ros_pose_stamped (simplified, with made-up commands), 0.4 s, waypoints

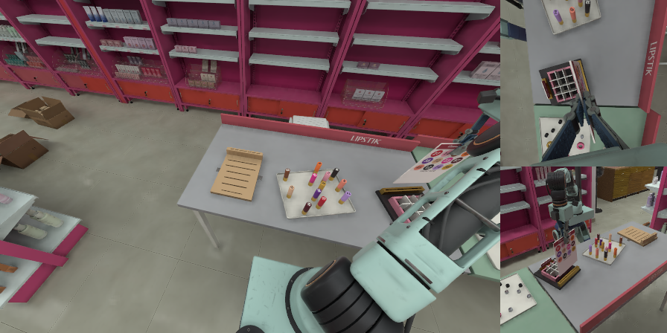R 525 -420 283, -1 4 -100, 96 27 0, 2. Base. Camera -5 151 672, 62 14 -77, 22 -98 0
pose: {position: {x: 0.5246, y: -0.4204, z: 0.2827}, orientation: {x: -0.605, y: -0.796, z: -0.013, w: 0.015}}
gripper: {position: 0.0018}
base: {forward: 0.0000, left: 0.0000, turn_left: 0.000}

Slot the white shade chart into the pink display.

pose: {position: {x: 0.5248, y: -0.4228, z: 0.2701}, orientation: {x: -0.605, y: -0.796, z: -0.012, w: 0.013}}
gripper: {position: 0.0000}
